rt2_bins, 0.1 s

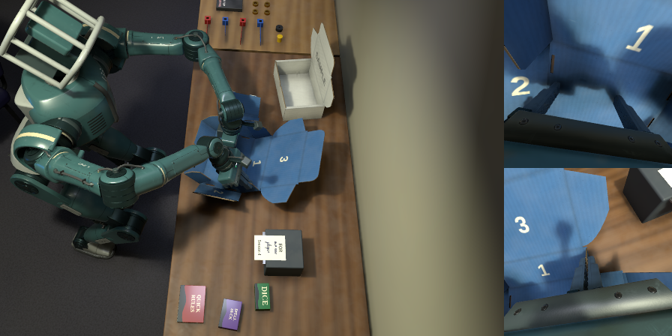R 610 -110 67, 58 0 -82, 0 -100 0, 3. L 525 43 15, 1 0 -100, -1 -100 0, 100. Base. Camera 679 -853 1374, -4 52 -85, 98 18 6

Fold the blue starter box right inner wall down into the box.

0 121 128 126 127 134 128 247 128 128 128 128 128 128 23 128 128 128
